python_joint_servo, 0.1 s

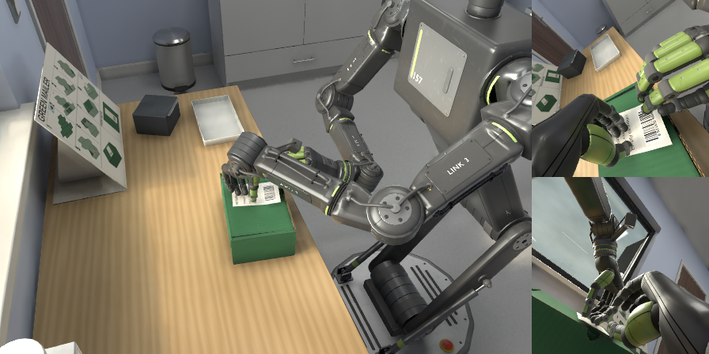R joints 25 19 -88 103 -80 -97 93, 423 -42 922, 92 -18 -35, 34 -6 94, 25, tips 15 27 124, 21 67 125, 4 67 125, -12 68 122, -27 70 109. L joints 63 12 -65 71 82 -72 -39, 498 -40 900, -6 6 -100, -2 100 6, 13, tips 15 -32 125, 21 -61 125, 4 -60 125, -13 -62 121, -27 -64 110. Torso joints 454. Base. Camera 684 717 1641, -21 -72 -66, -96 29 -1
right.servo_j([0.439, 0.335, -1.531, 1.792, -1.402, -1.694, 1.616])
right.gripper.move(0.025)
right.move_thumb(0.015, 0.027, 0.124)
right.move_index(0.021, 0.067, 0.125)
right.move_middle(0.004, 0.067, 0.125)
right.move_ring(-0.012, 0.068, 0.122)
right.move_little(-0.027, 0.070, 0.109)
left.servo_j([1.096, 0.214, -1.139, 1.232, 1.437, -1.261, -0.689])
left.gripper.move(0.013)
left.move_thumb(0.015, -0.032, 0.125)
left.move_index(0.021, -0.061, 0.125)
left.move_middle(0.004, -0.060, 0.125)
left.move_ring(-0.013, -0.062, 0.121)
left.move_little(-0.027, -0.064, 0.110)
torso.move(0.454)
base.move(0.000, 0.000, 0.000)

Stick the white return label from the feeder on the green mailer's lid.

right.servo_j([0.427, 0.330, -1.529, 1.795, -1.418, -1.695, 1.608])
right.gripper.move(0.026)
right.move_thumb(0.015, 0.026, 0.124)
right.move_little(-0.027, 0.069, 0.109)
left.servo_j([1.091, 0.213, -1.144, 1.221, 1.435, -1.262, -0.693])
left.gripper.move(0.015)
left.move_thumb(0.016, -0.032, 0.125)
left.move_middle(0.004, -0.064, 0.128)
